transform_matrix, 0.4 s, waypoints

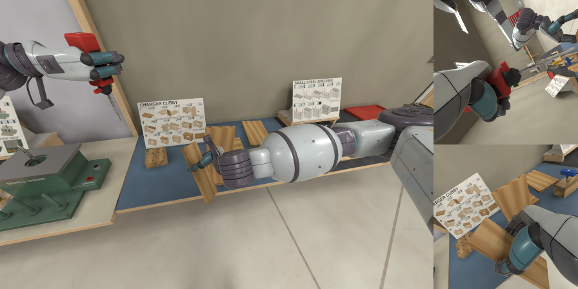R 603 -23 999, 36 69 -63, 73 -63 -27, 74, tips 21 10 153, 29 105 155, 6 106 154. L 698 150 1351, 70 -71 -4, 70 70 -11, 0, tips 13 -55 141, 27 -38 131, 8 -43 97. Base. Head -11 41. Camera 203 -16 1442, 74 -15 -66, -20 -98 0
right matrix: 0.583 0.729 0.359 0.603 0.363 -0.628 0.688 -0.023 0.727 -0.271 -0.631 0.999; gripper: 0.074; thumb: 0.021 0.010 0.153; index: 0.029 0.105 0.155; middle: 0.006 0.106 0.154
left matrix: -0.108 0.703 0.703 0.698 -0.049 0.703 -0.710 0.150 -0.993 -0.111 -0.042 1.351; gripper: 0.000; thumb: 0.013 -0.055 0.141; index: 0.027 -0.038 0.131; middle: 0.008 -0.043 0.097
base: 0.000 0.000 0.000
head: -0.198 0.718

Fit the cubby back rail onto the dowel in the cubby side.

right matrix: 0.518 0.778 0.355 0.608 0.350 -0.572 0.742 -0.032 0.781 -0.260 -0.568 1.002; gripper: 0.059; thumb: 0.023 0.032 0.151; index: 0.029 0.088 0.154; middle: 0.006 0.100 0.154
left matrix: -0.113 0.702 0.703 0.698 -0.044 0.704 -0.709 0.149 -0.993 -0.111 -0.049 1.351; thumb: 0.018 -0.076 0.132; index: 0.027 -0.035 0.128; middle: 0.009 -0.039 0.093
